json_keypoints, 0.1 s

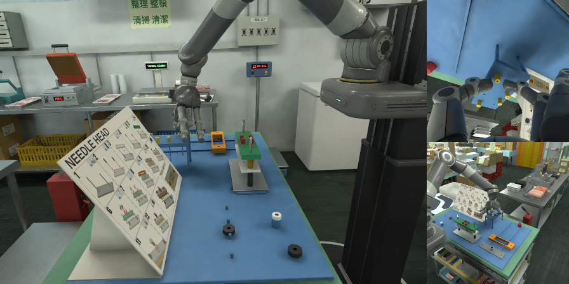R 672 -55 141, 22 10 -97, -43 90 0, 18, tips 0 -22 158, 30 123 159, 0 19 160, -30 122 159. Base. Camera 541 902 458, 1 -94 -35, -100 0 -3
{"arm": {"points": [646.1, -67.6, 257.5, 680.2, -72.2, 141.0, 663.8, -37.9, 141.0], "thumb": [0.0, -22.0, 157.9], "index": [30.3, 122.7, 158.8], "middle": [0.0, 19.4, 159.9], "ring": [-30.3, 122.0, 159.4]}, "base": [0.0, 0.0, 0.000]}

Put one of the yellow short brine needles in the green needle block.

{"arm": {"points": [646.0, -67.6, 247.3, 680.5, -72.4, 130.9, 663.7, -37.5, 130.9], "thumb": [0.0, -21.3, 157.9], "index": [30.3, 125.2, 156.4], "middle": [0.0, 19.5, 159.9], "ring": [-30.3, 125.3, 156.2]}, "base": [0.0, 0.1, 0.000]}
